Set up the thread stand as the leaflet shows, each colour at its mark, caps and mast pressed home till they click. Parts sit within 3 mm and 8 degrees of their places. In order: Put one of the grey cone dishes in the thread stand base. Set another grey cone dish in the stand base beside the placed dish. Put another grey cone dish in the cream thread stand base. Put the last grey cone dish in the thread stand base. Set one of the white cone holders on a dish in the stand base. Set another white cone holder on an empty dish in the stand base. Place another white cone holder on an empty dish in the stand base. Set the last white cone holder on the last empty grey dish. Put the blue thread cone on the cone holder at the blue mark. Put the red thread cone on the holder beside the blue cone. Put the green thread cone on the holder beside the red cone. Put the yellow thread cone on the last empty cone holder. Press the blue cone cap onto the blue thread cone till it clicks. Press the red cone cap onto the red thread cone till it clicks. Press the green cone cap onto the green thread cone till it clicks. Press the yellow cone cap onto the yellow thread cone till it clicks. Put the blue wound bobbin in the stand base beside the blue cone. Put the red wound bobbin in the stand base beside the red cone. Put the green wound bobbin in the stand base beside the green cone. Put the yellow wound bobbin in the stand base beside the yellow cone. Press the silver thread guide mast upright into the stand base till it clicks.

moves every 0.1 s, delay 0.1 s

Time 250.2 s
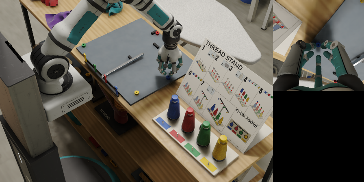C547 R538833596500600500464500593031t500476646i523493647m514520646r486519646l478493646e477696561

hold
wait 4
R499506498
R499513498
R499518498
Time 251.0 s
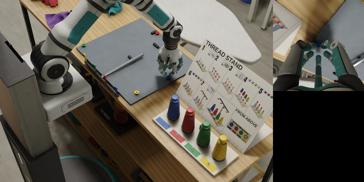C547 R538834595500600500464500593031t500476646i523493647m514520646r486519646l478493646e478697561

R500520499
R500516499
R499511499
R499505499
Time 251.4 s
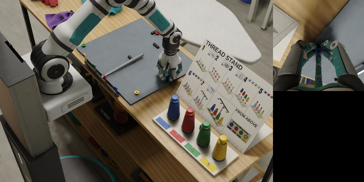C547 R538843595500600500464500593031t500476646i523493647m514520646r486519646l478493646e481701563

hold
R500499499
Rt500503500i497501500m498498500r501498500l502501500
Rt500506500i493502500m496495500r503495500l506502500
Rt500509500i490503499m495492500r505493500l509503500
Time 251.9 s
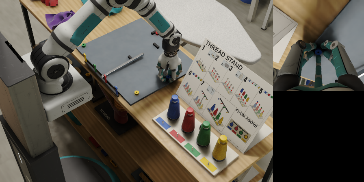C547 R538844595500600500464500593031t500477646i523493647m514519646r486519646l478493646e482702563

Rt500505500i494502499m497496500r503497500l504501500
Rt500505500i494502500m497496500r503496500l505501500
Rt500501499i497501499m499498499r501498499l502501499
Rt500504497i493502496m496494496r504494496l507502496
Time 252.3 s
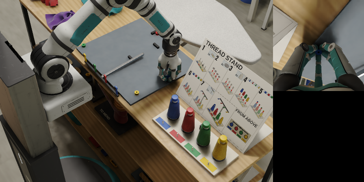C547 R538844595500600500464500593018t500484647i516495647m510514647r490514647l484495647e482702563

Rt500507495i488504492m493490493r507491493l511504493
Rt500508496i488504492r508490493l512504493
Ri488504493r507491494
Rl511503494
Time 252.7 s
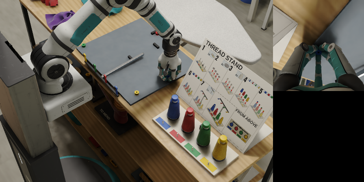C547 R538844595500600500464500593015t500485646i515495646m509513646r490513646l485495646e482702563

hold
hold
R499490499
R498480497
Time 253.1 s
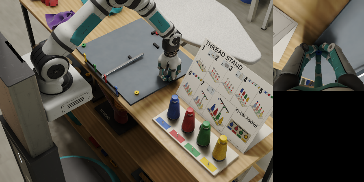C547 R538843595500600500464500593015t500485646i515495646m509513646r490513646l485495646e481701563

R494468488
R489461477
R485460465501500499500
R482465458501500498500
